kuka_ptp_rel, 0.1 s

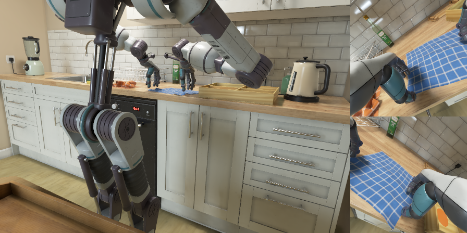R joints 56 33 -65 119 21 -92 69, 599 -25 953, 1 -1 -100, 100 -2 1, 55, tips 21 21 153, 30 96 154, 6 96 155. L joints 103 58 -120 122 34 -58 87, 605 226 952, 1 1 -100, -100 1 -1, 60, tips 21 -17 153, 30 -97 154, 6 -97 154. Torso joints 552. Base. Camera -654 -606 1128, 86 45 -25, 47 -88 3

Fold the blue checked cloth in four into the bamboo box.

R: PTP_REL {A1 0.12, A2 -0.48, A3 0.26, A4 -0.45, A5 -0.39, A6 -0.95, A7 0.94}
R: GRIP(57.7)
L: PTP_REL {A1 0.65, A2 -0.74, A3 -0.27, A4 -1.16, A5 0.86, A6 1.33, A7 -1.28}
L: GRIP(58.0)
L: SET_thumb({thumb_x -0.1, thumb_y -1.1, thumb_z 0.0})
L: SET_index({index_x 0.0, index_y 0.3, index_z 1.0})
